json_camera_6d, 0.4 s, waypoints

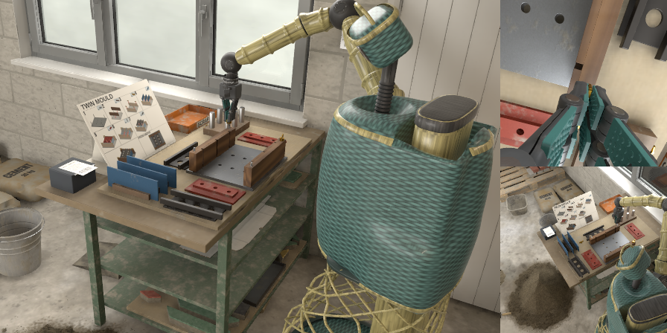R -87 -211 2160, -5 90 44, -89 -24 39, 4. Base. Camera 1654, 5 -90 -43
{"arm": {"position": [-0.087, -0.211, 2.160], "rotation": [-0.450, 0.371, -0.812, -0.892, -0.236, 0.386], "gripper": 0.004}, "base": [0.000, 0.000, 0.000]}

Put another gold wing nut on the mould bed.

{"arm": {"position": [-0.087, -0.204, 2.163], "rotation": [-0.447, 0.371, -0.814, -0.893, -0.236, 0.383], "gripper": 0.000}, "base": [0.000, 0.000, -0.001]}
